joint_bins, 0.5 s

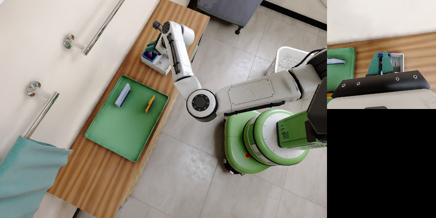R joints -23 66 93 95 -27 -68 114, 883 -263 123, 66 -18 -73, -26 -97 0, 11. Torso joints 502. Base. Camera 800 310 937, -2 -31 -95, -99 -10 6

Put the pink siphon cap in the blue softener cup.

128 126 129 126 130 130 128 21 128 128 128 128
